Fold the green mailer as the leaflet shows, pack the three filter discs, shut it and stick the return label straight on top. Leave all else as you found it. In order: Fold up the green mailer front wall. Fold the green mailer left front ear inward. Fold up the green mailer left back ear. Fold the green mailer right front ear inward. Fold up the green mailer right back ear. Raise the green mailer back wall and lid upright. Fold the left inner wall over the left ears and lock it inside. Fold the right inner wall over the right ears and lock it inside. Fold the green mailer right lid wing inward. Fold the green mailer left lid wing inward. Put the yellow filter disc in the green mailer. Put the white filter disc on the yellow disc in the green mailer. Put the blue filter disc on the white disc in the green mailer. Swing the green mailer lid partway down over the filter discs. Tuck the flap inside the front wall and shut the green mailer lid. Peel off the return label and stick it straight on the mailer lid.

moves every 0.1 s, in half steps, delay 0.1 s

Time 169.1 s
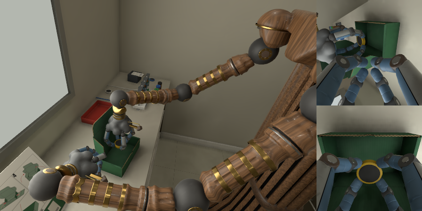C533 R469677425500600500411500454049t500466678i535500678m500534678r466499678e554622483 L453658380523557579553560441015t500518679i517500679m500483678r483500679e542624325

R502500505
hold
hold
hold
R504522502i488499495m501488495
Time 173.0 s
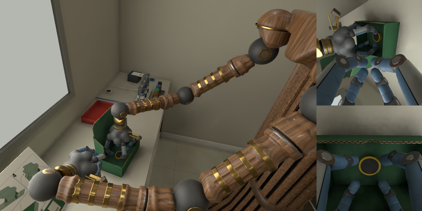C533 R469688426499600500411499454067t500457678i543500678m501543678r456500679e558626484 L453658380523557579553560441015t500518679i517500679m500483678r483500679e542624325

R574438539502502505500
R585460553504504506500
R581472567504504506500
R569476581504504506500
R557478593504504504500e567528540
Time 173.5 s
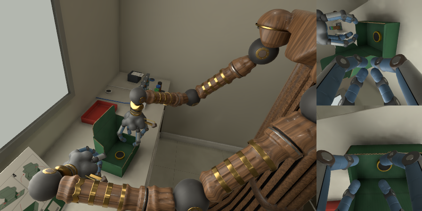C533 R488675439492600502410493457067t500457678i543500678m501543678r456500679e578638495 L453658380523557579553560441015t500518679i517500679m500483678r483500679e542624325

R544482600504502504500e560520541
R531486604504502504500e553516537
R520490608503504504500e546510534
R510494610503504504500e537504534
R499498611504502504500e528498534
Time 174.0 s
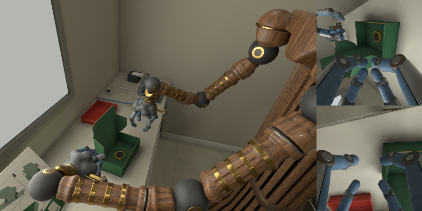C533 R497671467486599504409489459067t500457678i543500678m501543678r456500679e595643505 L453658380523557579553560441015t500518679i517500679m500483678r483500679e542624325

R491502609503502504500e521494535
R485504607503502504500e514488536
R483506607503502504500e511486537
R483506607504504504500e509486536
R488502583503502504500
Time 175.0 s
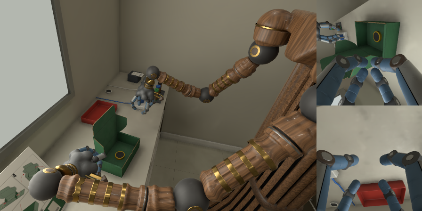C533 R491672504481598508409485461067t500457678i543500678m501543678r456500679e601641515 L453658380523557579553560441015t500518679i517500679m500483678r483500679e542624325

hold
R503500499
hold
hold
hold
R503498499 B500498502
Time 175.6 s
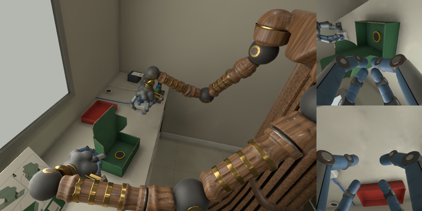C533 R491672504481598508409485461067t500457678i543500678m501543678r456500679e601641515 L453658380523557579553560441015t500518679i517500679m500483678r483500679e542624325

B501490509
B503479518
B505468528
B507459536
B508451543
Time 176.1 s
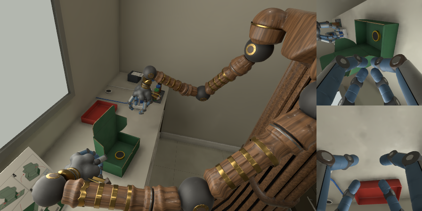C533 R485672504480598507412485455067t500457678i543500678m501543678r456500679e596641521 L455658377518557580557560445015t500518679i517500679m500483678r483500679e546624328

B509445548
B511442552
B512440554
B511439554
B510441553
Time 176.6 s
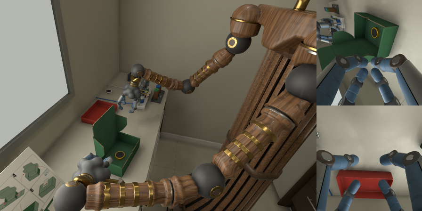C533 R466672503479598503422485439067t500457678i543500678m501543678r456500679e572641540 L460658373502557582567560456015t500518679i517500679m500483678r483500679e558624341

B510445550
B509450545
B507457538
B505466530
B504476521
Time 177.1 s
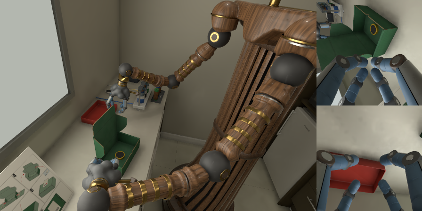C533 R448673499480598499434485426067t500457678i543500678m501543678r456500679e543641555 L466658370487557581574560469015t500518679i517500679m500483678r483500679e569624357

B502487512
hold
hold
hold
hold
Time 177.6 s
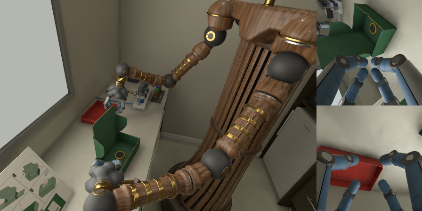C533 R446672497479598499436485425067t500457678i543500678m501543678r456500679e540641556 L467658369486557581574560471015t500518679i517500679m500483678r483500679e570624359

hold
hold
hold
hold
hold
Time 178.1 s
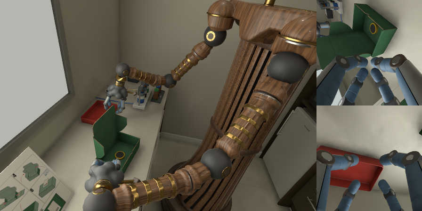C533 R446672498479598498436485425067t500457678i543500678m501543678r456500679e540641556 L466658369486557581574560470015t500518679i517500679m500483678r483500679e570624359

R491506545500502500500t500497500i503500500m499503500r497500500
R478512590501506498500t500493500i508500500m499508500r493500500
R473516609499508497500
R476516608499508497500e506490537
R476516607499508497500
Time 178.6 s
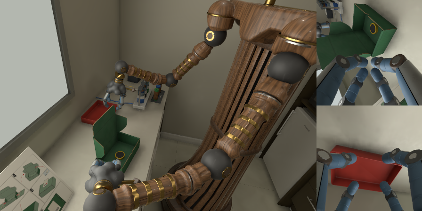C533 R441676518481598499432486428081t500450679i550500678m500550678r450500679e543640563 L467658369486557581574560470015t500518679i517500679m500483678r483500679e570624359

R475514604501506498500
R476514602501506498500
R475514604501508498500
R475514604501508498500e489478537
R475514606501508498500e486474538
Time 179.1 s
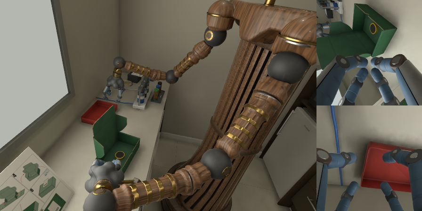C533 R434681547484599500427488432082t500450679i551500678m500551678r449500679e544637572 L467658369486557581574560470015t500518679i517500679m500483678r483500679e570624359

R475514604501506498500e486474533
R475514604501506498500e482472531
R475514604501508498500e480470531
R475514601500508500500e477468529
R475514601500506500500
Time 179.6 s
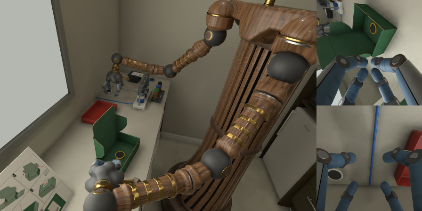C533 R427685573486599501423490437082t500450679i551500678m500551678r449500679e541631579 L466658369486557581574560470015t500518679i517500679m500483678r483500679e570624359

R476512602503506499500
R477512600503508499500
R478512594501508498500
R487506558
hold
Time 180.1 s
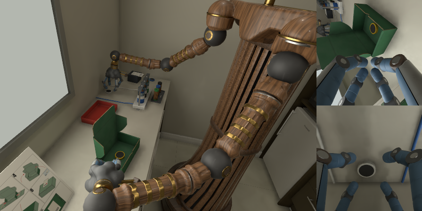C533 R420689601489599501419491442082t500450679i551500678m500551678r449500679e533619587 L466658369486557581574560470015t500518679i517500679m500483678r483500679e570624359

R504496497
hold
hold
hold
R502498496
hold
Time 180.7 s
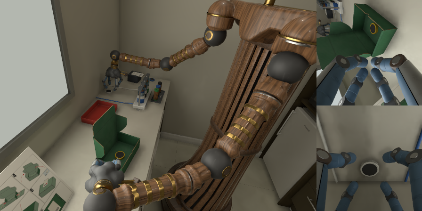C533 R420689601488599502419491442082t500450679i551500678m500551678r449500679e533620587 L467658369486557581574560470015t500518679i517500679m500483678r483500679e570624359

R502498496
hold
hold
hold
R494506499r502500499
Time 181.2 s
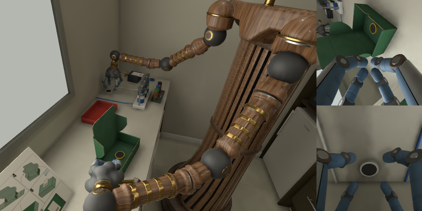C533 R420689600488599502419491442082t500450679i551500678m500551678r449500679e533620587 L466658369486557581574560470015t500518679i517500679m500483678r483500679e570624359

R486518502501500498500t500503499i495500499m500495499r507500498
R483524503500500496500t500501500i499500500m500499500r502500500
R483522503500500496500t500502500i497500500m500498500r502500500
R488524501t500505499i493500498m500493498r507500498
R491526500501500498500t500500501i499500500m500499500r501500500
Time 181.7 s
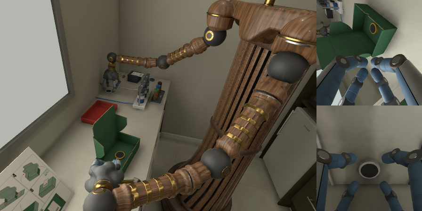C533 R415696601491600501419494442075t500453678i547500678m500547678r454500678e525615584 L466658369486557581574560470015t500518679i517500679m500483678r483500679e570624359

R498528499i502500501m500501501r497500501
R498526499501500498500
R501516498t500499500i502500501
hold
hold
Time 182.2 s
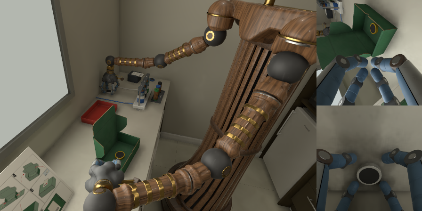C533 R414702601494600502419496442077t500451679i548500679m500548679r452500679e521613581 L467658369486557581574560470015t500518679i517500679m500483678r483500679e570624359

hold
Rt500506500i495500500m500495500r505500500
Rt500511500i489500500m500489500r511500500
Rt500512500i489500500m500488500r512500500
Rt500512500i489500500m500488500r512500500
Rt500512500i489500500m500488500r512500500
Rt500502500i495500500m500496500r505500500
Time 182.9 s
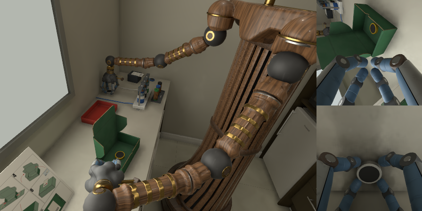C533 R414702601493600502419496442053t500464679i538500679m500537679r463500679e521613581 L466658369486557581574560470015t500518679i517500679m500483678r483500679e570624359

R503500499499500502500t500502498i497500498m500494497r505500497
Rt500506495i491500494m500488493r511500493
R504500500t500509495i488500493m500485492r514500492
Ri489501495r513500494
R505490498m499487495
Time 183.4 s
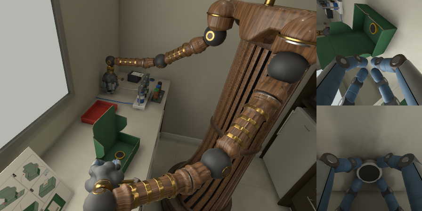C533 R414702602493600501419495442049t500466678i534499677m501534678r466500678e521613581 L466658369486557581574560470015t500518679i517500679m500483678r483500679e570624359

R510480498
R517468497500500500500e511500514
R525460495499500497500
R529458494500500496500
R532458494498500495500
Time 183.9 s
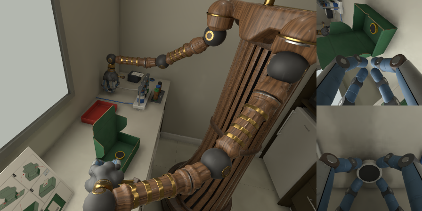C533 R418695601494600501419496442049t500466678i534499678m501535678r466500678e527616585 L467658369486557581574560470015t500518679i517500679m500483678r483500679e570624359

R525466495
R513482497499500497500m498487494r512500495
hold
hold
hold
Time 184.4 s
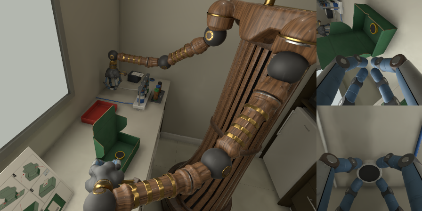C533 R422690600496600501419497442049t500466678i534500678m500534678r466500678e529616586 L467658369486557581574560470015t500518679i517500679m500483678r483500679e570624359

hold
hold
R504494500
hold
hold
hold
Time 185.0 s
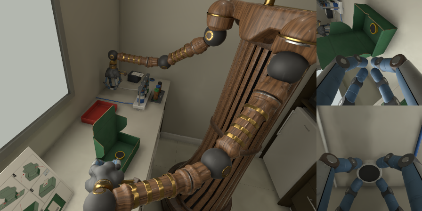C533 R422690600496600501419498442049t500466678i534500678m500534678r466500678e529616587 L467658369486557581574560470015t500518679i517500679m500483678r483500679e570624359

R509480455
R515462411501500503500
R517456393
R519458393e506522479
R524460393499500502500e506520479
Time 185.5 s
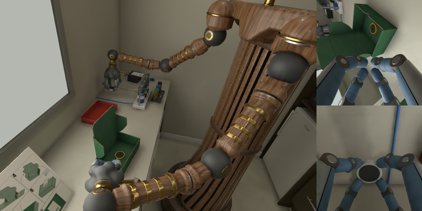C533 R424683583495600501419497442049t500466678i534500678m500534678r466500678e532622583 L467658369486557581574560470015t500518679i517500679m500483678r483500679e570624359

R529464396e508524475
R531466397498502504500e508526470
R533468396498502504500e510526467
R538468396498502504500e508524466
R541472395496502503500e509524464
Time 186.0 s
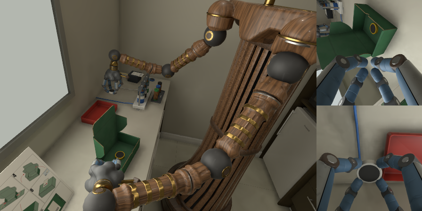C533 R432673552491600501418493443049t500466678i534500678m500534678r466500678e537631575 L466658369486557581574560470015t500518679i517500679m500483678r483500679e570624359

R543474399496502504500e509524464
R543474399497502505500
R547474400498502504500
R550476402496502503500
R553478406496502503500t500509496m497487495
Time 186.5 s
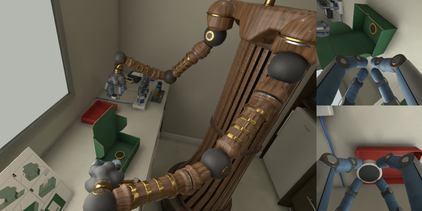C533 R444666525486599499417488445049t500466678i534500678m500534678r466500678e541639564 L467658369486557581574560470015t500518679i517500679m500483678r483500679e570624359

R559480408496502503500e509518464
R562480410496502503500e509516469
R566482412496504503500e503508484
R570484416496504500500e494494508
R575486421496504498500e487484522
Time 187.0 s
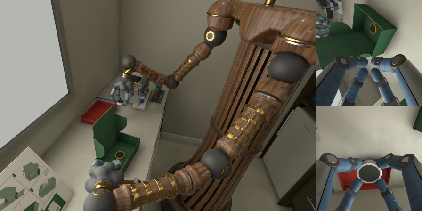C533 R460661500483598497416484448049t500466678i534500677m499535678r465500678e545642559 L467658369486557581574560470015t500518679i517500679m500483678r483500679e570624359

R577488424495504497500e482482522
R579490425495502497500e479484516
R579490425495502497500e473484509
R577492422496504496500e469484496
R570494416496504496500e462486481
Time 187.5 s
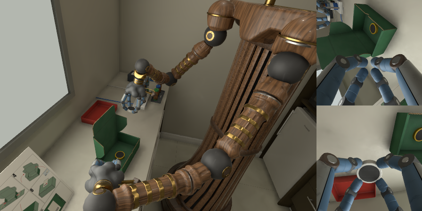C533 R479659481483598494414483452049t500466678i534500677m499535678r465500678e541639562 L467658369486557581574560470015t500518679i517500679m500483678r483500679e570624359

R562496410496502496500e453484468
R545500404496502496500e430468465
R528502398496502494500e407446463
R508506394e392428453
R488510394498500495500e389416445
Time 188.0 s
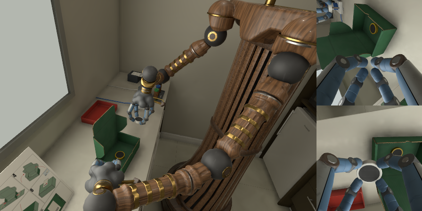C533 R491659451487599493412485455049t500466678i534500677m499535678r465500678e519627551 L467658369486557581574560470015t500518679i517500679m500483678r483500679e570624359

R473514397499500493500e398412436
R459520402501500494500e426432423
R446532415503498495500e458460419
R437546433504500496500i490500496m499486494e475476425
R427562462506500496500e483482440
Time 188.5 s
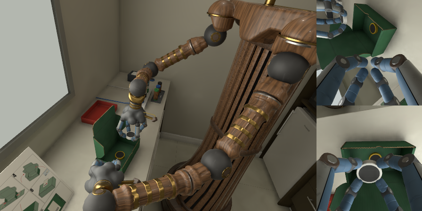C533 R481666428493600497411492454049t500466678i534500677m499535678r465500678e502613535 L467658369486557581574560470015t500518679i517500679m500483678r483500679e570624359

R427566486507500499500
R451542500504500500500
hold
R497498505
hold
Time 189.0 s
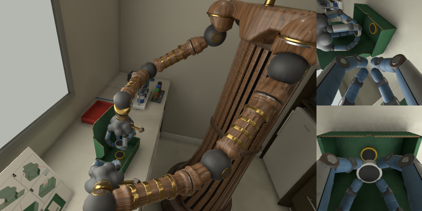C533 R470677425495600502411496454049t500466678i534500677m500535678r465500678e500610524 L467658369486557581574560470015t500518679i517500679m500483678r483500679e571624359

hold
hold
R498500504
R497502505
R497502505
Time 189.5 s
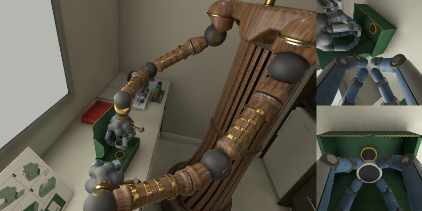C533 R469677425494600502411496454049t500466678i534500677m500535678r465500678e500611525 L467658369486557581574560471015t500518679i517500679m500483678r483500679e571624359

hold
hold
hold
R503524504
R503550504
R503560504
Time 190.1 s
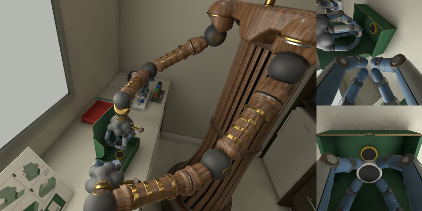C533 R469681425494600502411496454049t500466678i534500677m500535678r465500678e502613525 L467658369486557581574560471015t500518679i517500679m500483678r483500679e571624359

R501558503e511512492
R501558503
R501552503
R504532502
R504510502
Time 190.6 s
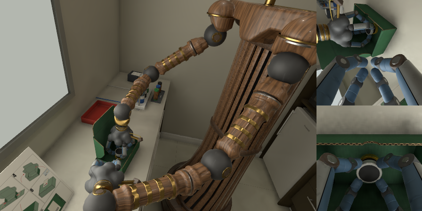C533 R469697426495600502411496454049t500466678i534500677m500535678r465500678e505617523 L467658369486557581574560471015t500518679i517500679m500483678r483500679e571624359

hold
hold
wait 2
R502496501
Rr512502495
hold
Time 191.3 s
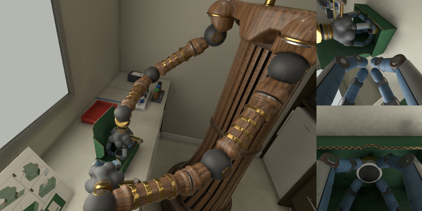C533 R469697425494600502411496454049t500466678i534500677m500535678r465500678e505617523 L467658369486557581574560471015t500518679i517500679m500483678r483500679e571624359

R503498504
hold
Rt500507497i493500497m498489495r509501496
Rt500502499i498500499m499496499r503500499
Rt500499500i501500500m500501500r499500500
Rt500499500i501500500m500501500r499500500
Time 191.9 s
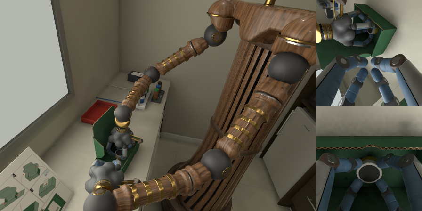C533 R469697425494600502411496454050t500466678i535500678m500535678r465500678e505617524 L467658369486557581574560471015t500518679i517500679m500483678r483500679e571624359

Rt500498500i502500500m500502500r498500500
Rt500498500i502500500m500502500r498500500
Rt500494500i506500500m500506500r494500500
Rt500494500m500506500
Rt500495501i505500501r495500500
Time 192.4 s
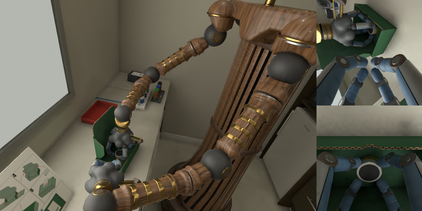C533 R469697425494600502411496454060t500460678i539500678m500540679r460500678e505617524 L467658369486557581574560471015t500518679i517500679m500483678r483500679e571624359

Ri503500501
R501496503
R501486503t500499500
R501470503i501500500
R499442502e482478500
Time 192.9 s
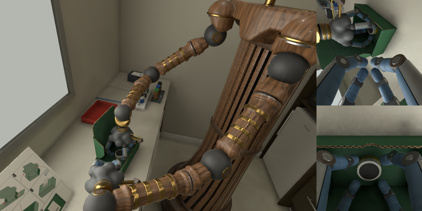C533 R469694425494600502411496454067t500456679i543500679m500543679r457500678e504616524 L467658369486557581574560471015t500518679i517500679m500483678r483500679e571624359

R501414503e476468504
R513402504498500499500e479472507
R529404505496500498500e485480513
R544412506494500499500e490488515
R554418513493500501500e497494521
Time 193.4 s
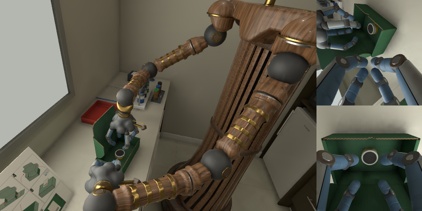C533 R473672426494600499411494454067t500456679i544500679m500543679r457500678e500611527 L467658369486557581574560471015t500518679i517500679m500483678r483500679e571624359

R557430535496500500500e499498538
R551442559496500500500e490478562
R539456579497500501500e482458582
R530468593e486456591
R526478597501500498500e501470592
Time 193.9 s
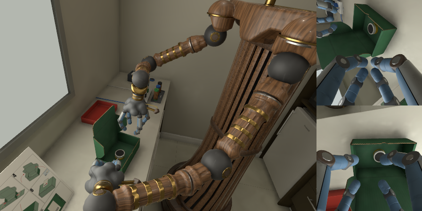C533 R485656439491599494412490455067t500456679i544500679m500543679r457500678e499607543 L467658369486557581574560471015t500518679i517500679m500483678r483500679e571624359

R522482600e504460596
R519486601503500499500e509458596
R519488601e524476592
R519488601503500499500e537490592
R517488593502500501500e539490584
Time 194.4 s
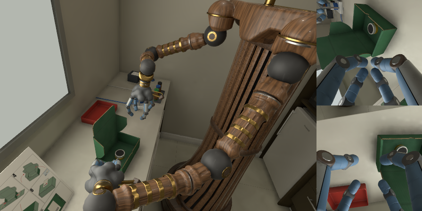C533 R491652468490599495412489454067t500456679i544500679m500543679r457500678e505598575 L467658369486557581574560471015t500518679i517500679m500483678r483500679e570624359

R511494559
hold
hold
hold
hold
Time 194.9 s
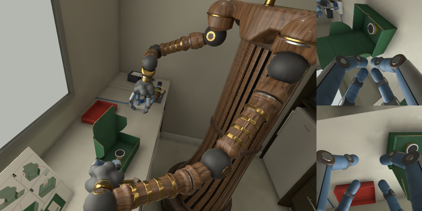C533 R492651476490599495412489454067t500456679i544500679m500543679r456500678e508597582 L466658369486557581574560470015t500518679i517500679m500483678r483500679e570624359

hold
hold
hold
hold
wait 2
R494496499499502502500
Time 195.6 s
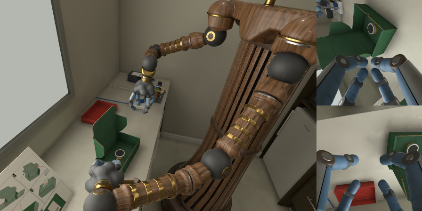C533 R492651476490599495412489454067t500456679i544500679m500543679r456500678e508597582 L467658369486557581574560470015t500518679i517500679m500483678r483500679e570624359

R478492500498502504500e505510498
R457486501495502506500e512520499
R438482503493502510500e517526502
R421478510494504513500e521532499
R406474523493506514500e526536497
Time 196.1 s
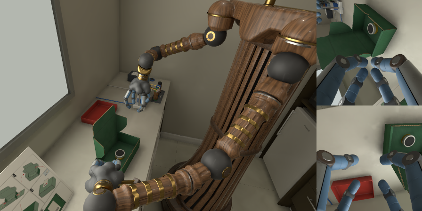C533 R480648476485598492412483457067t500456679i544500679m500543679r456500678e512602582 L467658369486557581574560470015t500518679i517500679m500483678r483500679e570624359

R397472536494508517500e531542500
R390472555494512517500e535546497
R386474578496514518500e540550495
R388480601498516517500e543552494
R395488622502518514500e545552491
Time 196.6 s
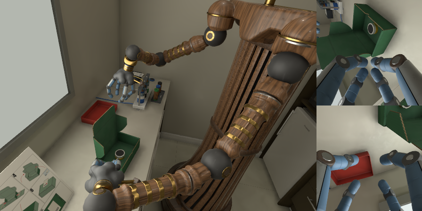C533 R454641488472595488411470465067t500456679i544500679m500543679r456500678e520612582 L467658369486557581574560470015t500518679i517500679m500483678r483500679e570624359

R409498640504520511500e546552487
R426512655505520507500e547550485
R447526666507520504500e548550484
R470536670509520500500e549546482
R491546667509520495500e546542480
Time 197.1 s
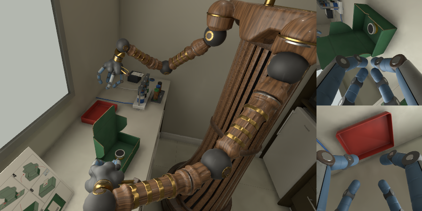C533 R430643527465594496408465479067t500456679i544500679m500543679r456500678e533626579 L467658369486557581574560470015t500518679i517500679m500483678r483500679e570624359

R509554658508520493500e542538478
R523560643507518490500e539534479
R535558624505514489500e534528481
R540554604505512489500e529524483
R539546584504510491500e521520484
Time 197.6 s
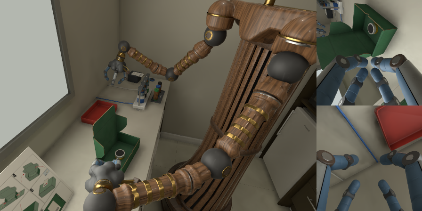C533 R433658568473596504404474493067t500456679i544500679m500543679r456500678e546636574 L467658369486557581574560470015t500518679i517500679m500483678r483500679e570624359

R534536562503508490500e515514487
R527526540e508508493
R516512521502502496500e502502496
hold
hold
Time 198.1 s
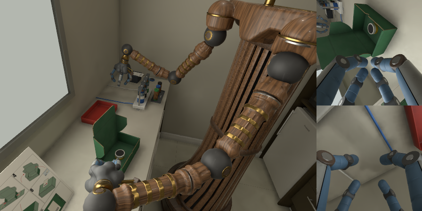C533 R441667584480598507402480498067t500456679i544500679m500543679r456500678e551640571 L467658369486557581574560470015t500518679i517500679m500483678r483500679e570624359

hold
hold
hold
R504496497
hold
hold
